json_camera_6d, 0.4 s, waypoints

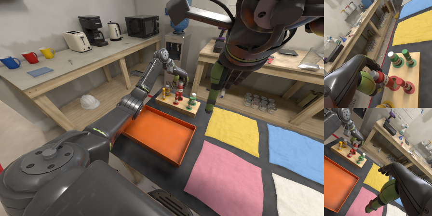R 138 -36 286, 0 71 71, 49 -61 62, 96, tips 15 -12 123, 21 106 124, 4 106 125, -13 107 122, -28 104 102. L 116 -133 679, 8 69 72, -98 20 -8, 28, tips 14 -24 124, 24 -67 125, 6 -68 125, -10 -43 56, -22 -42 51. Base. Head 30 45. Camera 520, 0 -71 -71
{"right": {"position": [0.138, -0.036, 0.286], "rotation": [-0.870, -0.348, 0.350, 0.494, -0.614, 0.616], "gripper": 0.096, "thumb": [0.015, -0.012, 0.123], "index": [0.021, 0.106, 0.124], "middle": [0.004, 0.106, 0.125], "ring": [-0.013, 0.107, 0.122], "little": [-0.028, 0.104, 0.102]}, "left": {"position": [0.116, -0.133, 0.679], "rotation": [0.201, 0.699, -0.686, -0.976, 0.203, -0.079], "gripper": 0.028, "thumb": [0.014, -0.024, 0.124], "index": [0.024, -0.067, 0.125], "middle": [0.006, -0.068, 0.125], "ring": [-0.010, -0.043, 0.056], "little": [-0.022, -0.042, 0.051]}, "base": [0.000, 0.000, 0.000], "head": [0.515, 0.783]}

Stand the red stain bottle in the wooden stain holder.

{"right": {"position": [0.138, -0.036, 0.286], "rotation": [-0.870, -0.348, 0.350, 0.494, -0.614, 0.616], "gripper": 0.096, "thumb": [0.015, -0.012, 0.123], "index": [0.021, 0.106, 0.124], "middle": [0.004, 0.106, 0.125], "ring": [-0.013, 0.107, 0.122], "little": [-0.028, 0.104, 0.102]}, "left": {"position": [0.116, -0.122, 0.679], "rotation": [0.184, 0.697, -0.693, -0.979, 0.191, -0.068], "gripper": 0.013, "thumb": [0.015, -0.039, 0.120], "index": [0.023, -0.061, 0.124], "middle": [0.006, -0.061, 0.123], "ring": [-0.010, -0.043, 0.056], "little": [-0.021, -0.041, 0.051]}, "base": [0.000, 0.000, 0.000], "head": [0.515, 0.783]}
